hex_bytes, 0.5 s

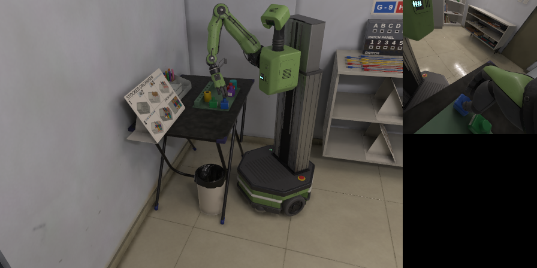R 91 824 1767, 20 97 14, 14 12 -98, 22, tips 15 28 125, 23 66 125, 7 65 125, -10 40 66. Base. Camera 1628, -3 53 85, 100 6 0

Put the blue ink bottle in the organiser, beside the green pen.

8008008008008008009B07FF79B800800866800800860800800800800800800800
